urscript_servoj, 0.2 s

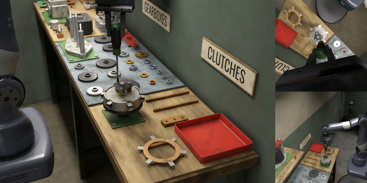R joints -18 14 84 0 83 140, 430 117 306, -1 -1 -100, -85 53 0, 31. Torso joints 478. Base. Camera 83 -880 715, 33 79 -51, 92 -39 0
servoj([-0.3085, 0.2491, 1.4589, -0.0066, 1.4419, 2.4400])
rq_move(183)
set_torso([0.478])
set_base([0.000, 0.000, 0.0000])

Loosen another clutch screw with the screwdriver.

servoj([-0.3024, 0.2488, 1.4754, -0.0010, 1.4211, 2.2326])
rq_move(206)
